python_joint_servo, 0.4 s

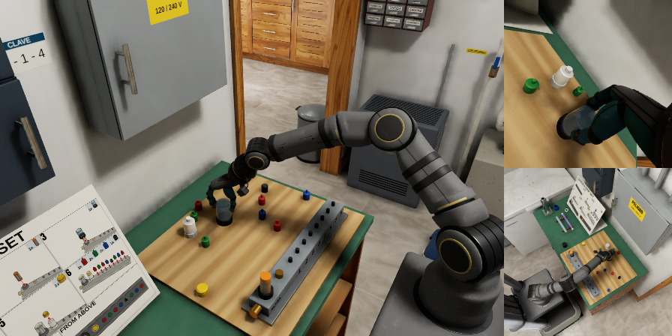R joints 31 53 43 78 -48 28 15, 649 6 889, 0 0 -100, 98 17 0, 39, tips 13 11 105, 17 63 106, 4 64 105. Torso joints 531. Base. Camera 113 639 1579, 47 -68 -57, -83 -55 -2
arm.servo_j([0.536, 0.925, 0.757, 1.357, -0.830, 0.481, 0.260])
arm.gripper.move(0.039)
arm.move_thumb(0.013, 0.011, 0.105)
arm.move_index(0.017, 0.063, 0.106)
arm.move_middle(0.004, 0.064, 0.105)
torso.move(0.531)
base.move(0.000, 0.000, 0.000)

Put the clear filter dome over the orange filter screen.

arm.servo_j([0.557, 0.922, 0.786, 1.360, -0.825, 0.498, 0.230])
arm.gripper.move(0.022)
arm.move_thumb(0.014, 0.029, 0.102)
arm.move_index(0.017, 0.054, 0.104)
arm.move_middle(0.004, 0.057, 0.104)
